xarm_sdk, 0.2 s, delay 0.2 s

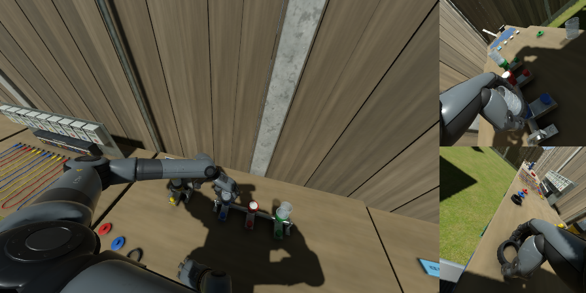R 158 142 21, 1 0 -100, 20 98 1, 53, tips 17 13 123, 27 82 124, 6 83 125, -15 78 121. L 475 97 122, 0 -1 -100, -2 100 -1, 53, tips 17 -13 123, 27 -81 125, 6 -83 124, -15 -76 121. Base. Camera 129 24 777, 70 21 -68, 29 -96 0
right.set_servo_cartesian([158.1, 142.1, 21.3, 179.7, 0.5, 168.4])
right.set_gripper_position(471)
right.move_thumb(16.7, 13.3, 123.2)
right.move_index(26.8, 82.5, 124.4)
right.move_middle(5.6, 83.4, 124.7)
right.move_ring(-15.3, 77.5, 120.9)
left.set_servo_cartesian([474.5, 97.4, 121.9, -179.3, -0.2, -178.9])
left.set_gripper_position(466)
left.move_thumb(17.2, -13.2, 123.4)
left.move_index(26.7, -81.4, 124.5)
left.move_middle(5.6, -83.2, 124.5)
left.move_ring(-15.2, -76.3, 121.4)
base.move(0.0, 0.0, 0.0)

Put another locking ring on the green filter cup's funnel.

right.set_servo_cartesian([168.2, 132.1, 44.9, 179.6, 0.5, 168.7])
right.set_gripper_position(336)
right.move_thumb(17.9, 28.2, 121.4)
right.move_index(25.8, 70.5, 123.4)
right.move_middle(5.6, 77.1, 123.8)
right.move_ring(-15.4, 76.5, 120.8)
left.set_servo_cartesian([474.7, 97.4, 121.4, -179.2, -0.2, -178.9])
left.set_gripper_position(336)
left.move_thumb(17.9, -28.5, 121.4)
left.move_index(25.8, -72.7, 123.8)
left.move_middle(5.6, -75.5, 123.4)
left.move_ring(-15.5, -76.8, 121.3)
